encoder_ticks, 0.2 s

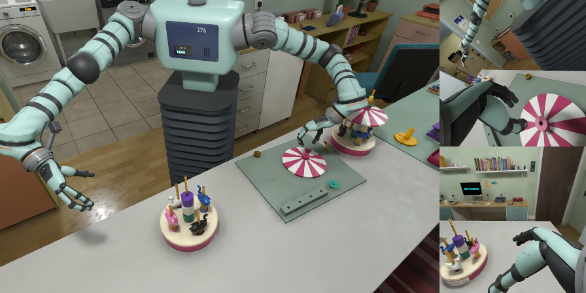R joints 75 24 -39 16 136 -82 0, 643 -120 201, -35 62 -70, 88 47 -2, 81, tips 13 -10 103, 18 89 104, 3 90 105. L joints -32 64 26 108 134 -94 -50, 232 458 122, -1 -1 -100, -33 94 -1, 33, tips 13 -17 104, 20 -62 105, 6 -62 105. Torso joints 321. Base. Camera 1002 263 711, -75 -12 -65, -18 98 2
2897,2324,1600,2231,3593,1110,2046,81,13,-10,103,18,89,104,3,90,105,1688,2777,2340,3278,3577,976,1478,33,13,-17,104,20,-62,105,6,-62,105,321,0,0,2048

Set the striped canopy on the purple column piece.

2900,2321,1601,2223,3594,1108,2043,81,13,-10,103,18,89,104,3,90,105,1700,2728,2307,3234,3529,975,1410,32,13,-17,104,20,-62,105,6,-62,105,321,0,0,2048
